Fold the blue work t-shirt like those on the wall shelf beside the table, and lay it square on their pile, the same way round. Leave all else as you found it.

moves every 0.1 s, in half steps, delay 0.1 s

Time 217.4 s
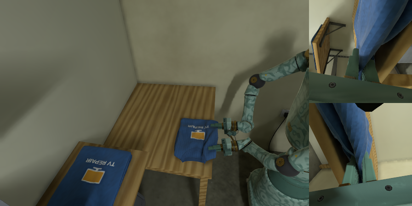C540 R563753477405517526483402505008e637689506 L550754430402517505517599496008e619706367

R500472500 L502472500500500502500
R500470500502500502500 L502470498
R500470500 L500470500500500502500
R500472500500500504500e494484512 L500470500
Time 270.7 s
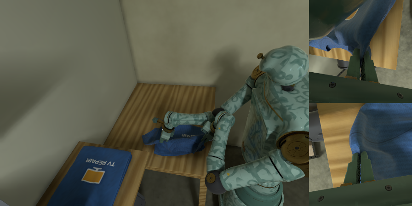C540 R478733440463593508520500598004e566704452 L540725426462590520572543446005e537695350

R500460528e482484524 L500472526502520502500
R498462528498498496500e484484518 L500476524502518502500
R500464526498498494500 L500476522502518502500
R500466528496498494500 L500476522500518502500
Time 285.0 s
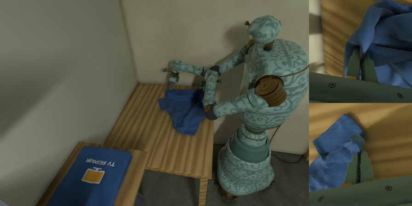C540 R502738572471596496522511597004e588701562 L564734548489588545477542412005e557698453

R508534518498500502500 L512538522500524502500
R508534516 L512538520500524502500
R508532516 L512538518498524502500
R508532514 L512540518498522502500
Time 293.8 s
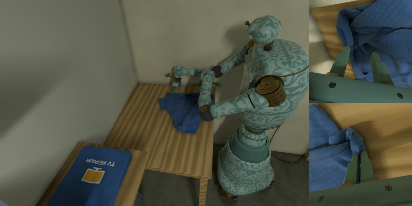C540 R506756580470595494522513597004e594705567 L564727536503591542442536427040e547690444

hold
L498496498
hold
hold
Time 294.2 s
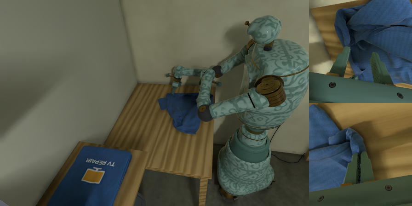C540 R506756580470595494522513597004e594705567 L562723533503591541442535427040e545687441

L500502502500490496500
L500506502500480492500
L498508502498474492500
L496506504498472492503
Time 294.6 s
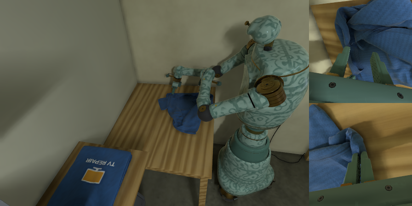C540 R506756580470595494522513597004e594705567 L562723533503591541448537423040e545687441

L498506504500470490500e506510504
L498508504500470488500
L498508504500470488500
L498508504498468490500
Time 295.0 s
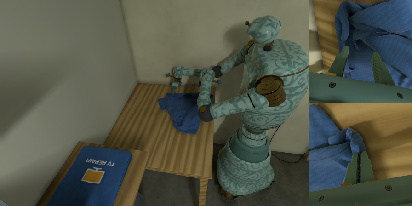C540 R506756580470595494522513597004e594705567 L561725534501591541469539413043e546689442

L498508504498466490500
L498508504500466488503
L498510504500466488500
L498510504498466488500
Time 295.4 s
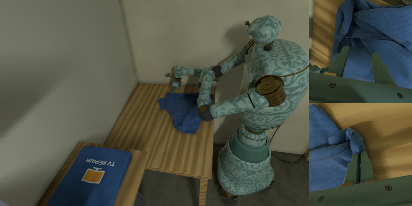C540 R506756580470595494522513597004e594705567 L561727535499592540497540408046e547690443

L498510504498466488500
L498510504500464488500
L498512506500464488500e510514506
L498512506498464486503e512514508
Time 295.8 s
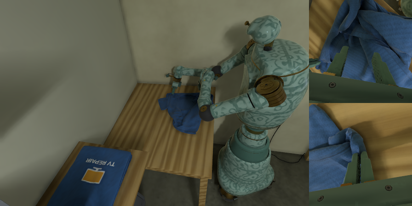C540 R506756580470595494522513597004e594705567 L560729536497592539521538410046e548691444

L498512506498464486500
L498510504500464488500
L500512504500464488500
L500512504500464488500
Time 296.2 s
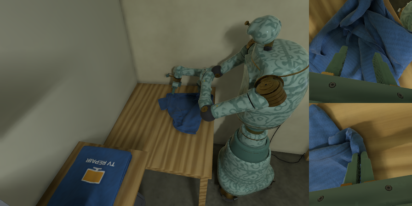C540 R506756580470595494522513597004e594705567 L560732537497593537547534419049e550693446

L500512506498464488500
L500512506498464488500
L500514506500464488500
L500514506500464490500
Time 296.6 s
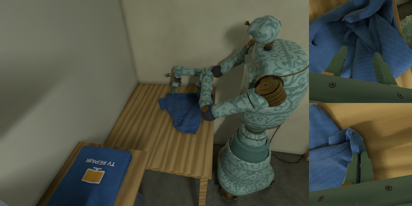C540 R506756580470595494522513597004e594705567 L559735538495594535573527437049e552695448

L500512506500464490500
L500512506500466490500
L500514504500468490500
L500514504500468490500
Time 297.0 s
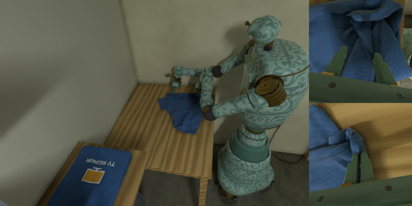C540 R506756580470595494522513597004e594705567 L559738539494594533587521455049e554696450

L500512506500468490500
L502512506500470490500
L502512504500470490500
L500512504500472490500
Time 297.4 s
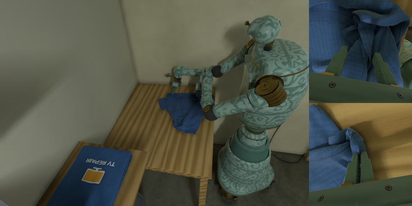C540 R506756580470595494522513597004e594705567 L559741540494595532596514476049e556698452

L500512504500472490500
L502512504500476492500
L502506502500484496500
hold
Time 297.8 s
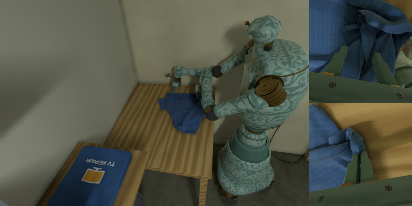C540 R506756580470595494522513597004e594705567 L559744541494595530600507496049e558700453

L500500500
hold
hold
L502508498500496498500
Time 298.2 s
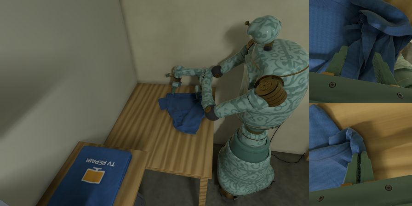C540 R506756580470595494522513597004e594705567 L559744542494595530600507499049e558700453

L504518496500492498497
L504524496500490498500
L504522496500490496500
L504522496500490496500
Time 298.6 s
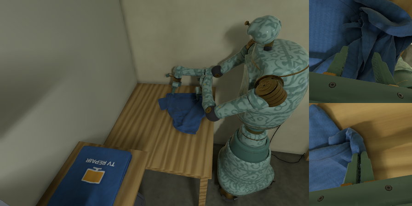C540 R506756580470595494522513597004e594705567 L560747541494595530600505504046e559701453

L502522496502490498500
L504520498
L502514502
L502512504500500500497
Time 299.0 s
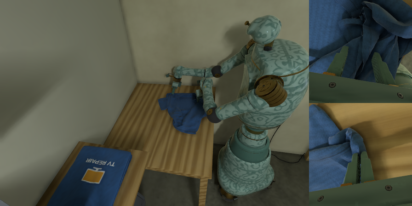C540 R506756580470595494522513597004e594705567 L560753541494595530599503510046e561704452

L502512504
L502508502
hold
hold
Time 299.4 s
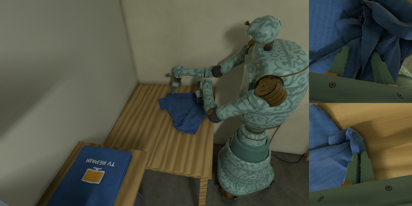C540 R506756580470595494522513597004e594705567 L560755541494595530599503510043e562704453

L500498500500500500490
hold
L500500500500500500489
hold
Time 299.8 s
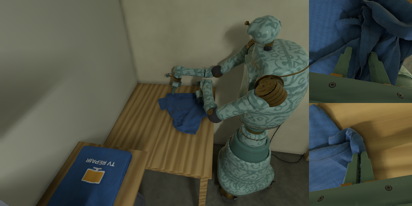C540 R506756580470595494522513597004e594705567 L560755541494595530599503510033e562704453

hold
L502498498500500500490
hold
L500500500500500500497
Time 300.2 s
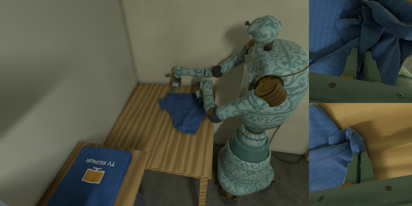C540 R506756580470595494522513597004e594705567 L561755541494595530599503510013e562704453

L500500500
hold
L500498500500500500495
L500498500500500500495
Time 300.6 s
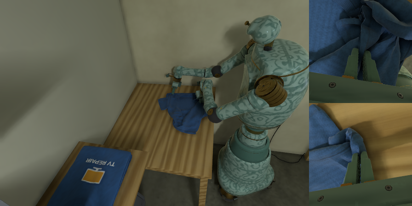C540 R506756580470595494522513597004e594705567 L560755541494595530599503510010e562704453

hold
hold
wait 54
L500486496
L500472494498502500500
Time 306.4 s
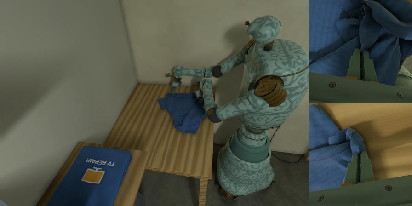C540 R506756580470595494522513597004e594705567 L560754541494595530599503510004e562704453

L500462492
L500462490498502502500
L500462488496502502500
L500462486
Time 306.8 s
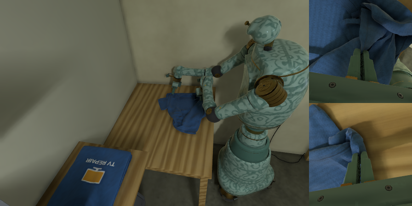C540 R506756580470595494522513597004e594705567 L560746539494596528600504508004e559701452

L498462486496502502500
L498464484496504502500
L498464480496506504500e488488494
L498466476496506504500
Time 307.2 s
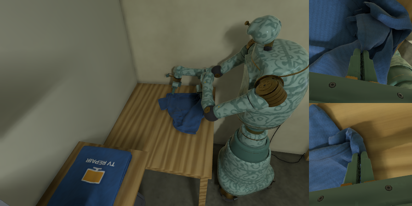C540 R506756580470595494522513597004e594705567 L560739536493596526600505506004e556699451

L496466474494506504500
L496468472494506504500
L496470470494508504500
L495472466494508504500
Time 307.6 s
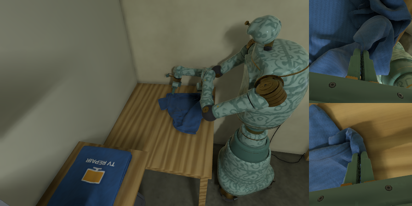C540 R506756580470595494522513597004e594705567 L559732530491597523600509501004e553695449

L495472464494506504500
L495474464494506506500
L497478464496506504500
L497480464496506504500
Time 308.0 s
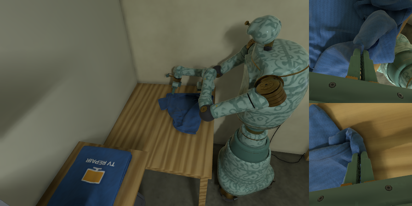C540 R506756580470595494522513597004e594705567 L558726522489597520599512495004e547690443

L495480464496506504500
L495484468496506504500e488488480
L496492480e494496488
L500496492e498498496
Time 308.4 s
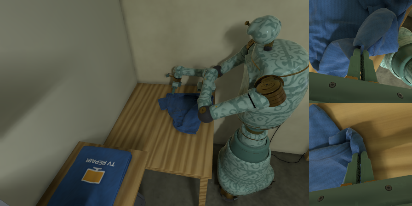C540 R506756580470595494522513597004e594705567 L557723516487597519599515492004e545688439

Le500498502
L502498500498500500500
L500500500
hold
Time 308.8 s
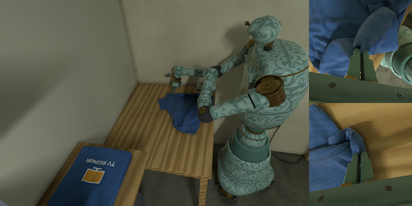C540 R506756580470595494522513597004e594705567 L557723516487598518599515491004e545687439

hold
hold
R500498500500500500510 L500494490502502500500
R500500500500500500516 L498488482
L498484476502502500500
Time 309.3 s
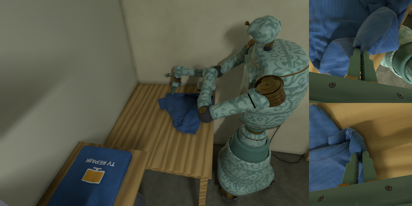C540 R506756580470595494522513597014e593705567 L556722515487597518599515491004e545687438

R502498498500500500510 L498484474502502502500
R502498500 L498484474502504502500
R500496500500500500504 L496484474
R502480502 L496486472502504500500
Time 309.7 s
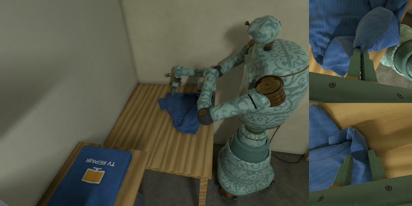C540 R506756580470595494522513597030e594705567 L556719510487597520598516489004e543685432

R504462504500500500503 L494486472
R510454504 L496486470502504502500e500498470
R510452502500500500504 L496484470502504502500e501498468
R514458500 L497488468e501498466
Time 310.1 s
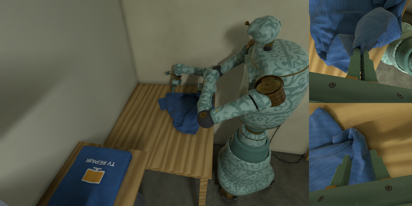C540 R507749581470595494522513597041e594706568 L555716503486597522598517487004e542684424

R516464496500500498500 L495488468502504500500
R522470492500498496500 L495490468502504502500
R528472490502496496505 L495490468502504502500
R536472487502496496500 L497494468502504502500
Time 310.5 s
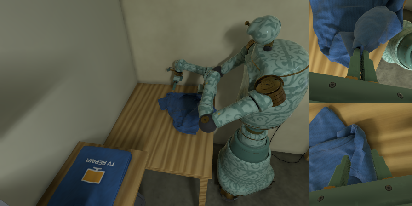C540 R510742580471595494522513597041e595707567 L553714497486596524597518485004e543684418

R544474483502496496503e520520488 L497496468502504500500
R552476481502496494500e524524484 L495498466502504500500
R558478479502496494503 L493498466504504502500
R560480477502498494500 L495500466504504502500
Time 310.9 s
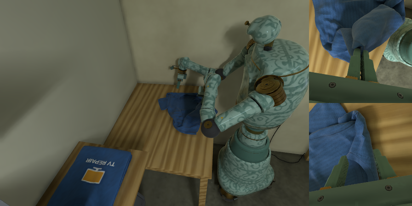C540 R521736577474596495519510598052e601713563 L552713489486595526597519482004e545684407

R560484477502496494503 L495500466504504502500
R560488477502496494500 L495500466504504502500
R558492477504496494500e523522460 L493498466504502502500
R552494479504496494500e540516527 L495498466504502500500
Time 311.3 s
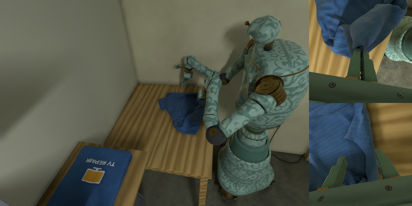C540 R532733572476597496517508598055e605717556 L551713483486594530596521480004e548685400

R550500479502496492500e551506587 L495500468504504500500
R552506479500496492500e552498599 L494500470504504502500
R552508477500496492503e545492585 L494500470504504502500e529506460
R550506477500496492500e539486575 L493500468504504502500
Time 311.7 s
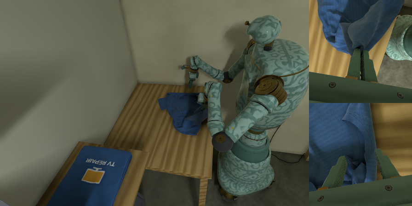C540 R542733568480598498515505599055e614719567 L549713476486593533595522479004e554686390

R548508477500496492500e535482567 L493500468504504502500
R548512477500496492500e531480559 L494500470
R548514479502496492500e527480552 L494500470502502500500
R502500498498500500500 L504498514500500500500
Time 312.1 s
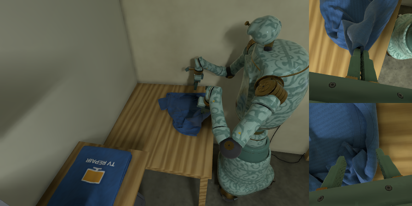C540 R550734564484599499513503599058e620717578 L547713468485592536594524477004e561685380

R502500498
hold
hold
hold
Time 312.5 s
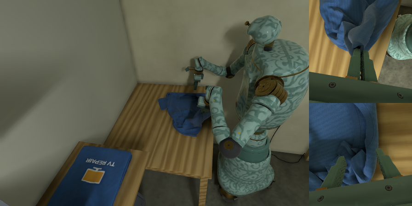C540 R550733563484599499513504599058e620717578 L548713470485592536594524477004e559686383

hold
hold
L500498506
L500498508 B500501500
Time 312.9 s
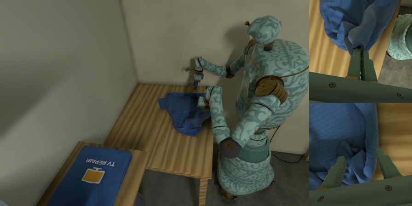C540 R550734563484599498513504599058e620717578 L548713471485592536594524477004e559686383

L500498510 B499503500
L502498512 B498505500
L502498512 B498506500
L500500512 B497507500
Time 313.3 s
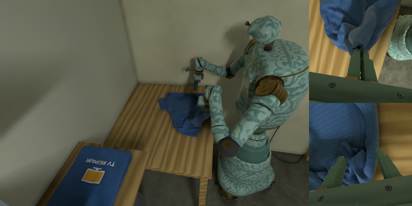C540 R550734563484599498513504599058e620717577 L548713471485592536594524477004e558686383

L498500516 B497509500
L500498522 B497511500
L500498522 B496512500
L498500524 B495512500
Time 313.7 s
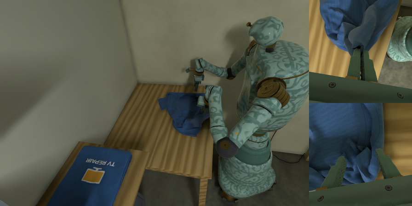C540 R551734558484599498513504599058e621717573 L548713471485592536594524477004e556687384

L500498526 B495513500
L500498530 B495514500
L498500530 B495514500
L498500530 B495515500
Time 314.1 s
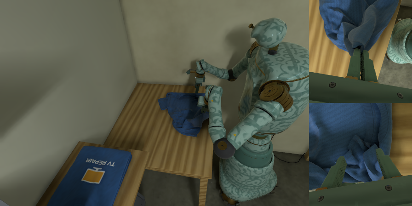C540 R551734552484599498513504599058e621717568 L548713471486592536594524477004e553688384

L497498532 B495516500
L497498532 B495516500
L497498532e489508538 B494516500
L499500534e491508538 B494516500
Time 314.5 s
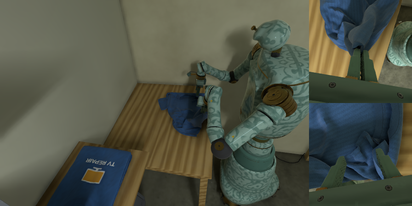C540 R552734545484599498513504599058e621717561 L547713471486592536594524477004e550688384

L499498534e491504536 B494516500
L499498532e491502534 B495516500
L498498530e491502534 B495515500
L498500528e493502532 B495514500
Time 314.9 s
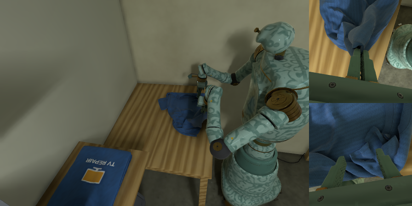C540 R552734538484599498513504599058e622717553 L548713471486592536594524477004e549690385

L498500528e496500530 B495514500
L500498526500500502500e496500528 B496513500
L500498524 B496512500
L498498524 B496511500
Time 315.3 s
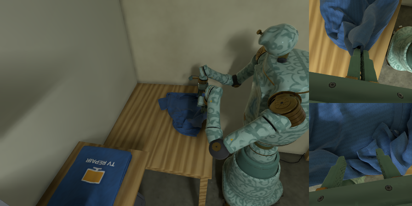C540 R553734531484599498513504599058e622717546 L547713470485592536594524477004e548690385

L500498522 B496510500
L502498516 B497509500
L500500512 B498507500
L498500512 B498506500
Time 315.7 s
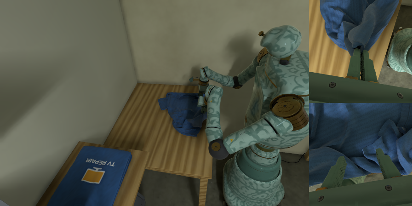C540 R553734527484599498513504599058e623717542 L548713470485592536594524477004e548690385

L500500510 B498504500
L502498506 B499503500
hold
hold
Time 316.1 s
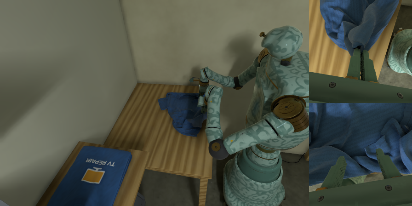C540 R553734526484599498513504599058e623717541 L548713470485592536594524477004e548690384

hold
hold
hold
hold
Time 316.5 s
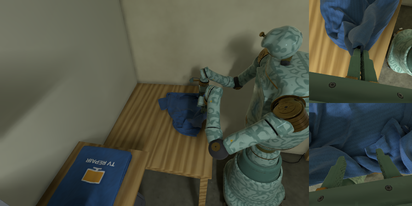C540 R553734526484599498513504599058e623717541 L548713470485592536594524477004e548690384

R506500506504504502500
R512500512506506504500e518500510
R516500514508508506500e522500514
R516500516508510506500e524500514
R516502518508510506500e524502510
